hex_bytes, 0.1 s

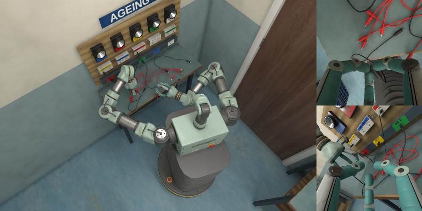R -47 1345 833, -87 0 49, 12 97 21, 22, tips 0 -19 147, 17 10 146, -17 10 147. L -234 1360 808, -1 100 0, 58 0 82, 5, tips 0 15 131, 6 -4 131, -8 -5 132. Base. Camera 2298, -3 89 45, 100 3 0

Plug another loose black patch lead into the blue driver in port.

800800800800800800D718008008008008008008008008007F08587FD8047FC80BFFF8008008008008008008008008007E584880B
